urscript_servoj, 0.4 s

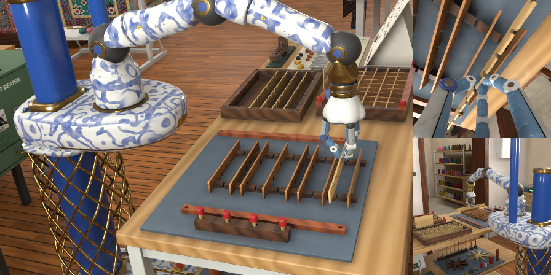R joints 3 67 -9 46 9 67 -10, 694 -69 79, 1 -1 -100, 100 1 1, 0, tips 0 -11 146, 6 4 145, -5 4 146. Torso joints 579. Base. Camera 871 -1140 671, -39 81 -44, 92 38 -12
servoj([0.0451, 1.1609, -0.1588, 0.8089, 0.1521, 1.1723, -0.1785])
rq_move(255)
set_thumb([0.000, -0.011, 0.146])
set_index([0.006, 0.004, 0.145])
set_middle([-0.005, 0.004, 0.146])
set_torso([0.579])
set_base([0.000, 0.000, 0.0000])

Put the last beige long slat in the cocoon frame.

servoj([-0.0830, 0.9133, -0.1620, 1.2103, 0.1432, 1.0214, -0.1022])
rq_move(245)
set_thumb([0.000, 0.005, 0.137])
set_index([-0.012, -0.007, 0.133])
set_middle([0.012, -0.007, 0.132])
